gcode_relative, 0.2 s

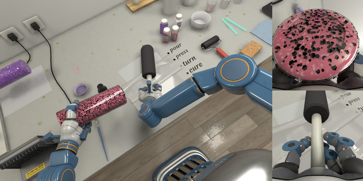R 583 -22 34, 67 -44 -60, -55 -83 0, 18, tips 0 -23 117, 15 22 117, -16 12 121. L 563 290 221, 80 -46 -39, 33 -21 92, 74, tips 0 49 116, 15 -47 117, -15 -49 117. Camera 285 161 748, 42 -15 -90, -52 -85 -10

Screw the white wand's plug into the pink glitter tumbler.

T1 G91 G1 X-0.1 Y0.0 Z0.0 A0.0 B0.0 C0.0 S0.0
T1 M100 (thumb) 0.0 12.0 -6.2
T1 M100 (index) 0.2 -9.4 -3.7
T1 M100 (middle) -0.3 -6.2 -5.9
T2 G91 G1 X0.8 Y1.8 Z-1.9 A-5.6 B4.8 C0.5 S59.9
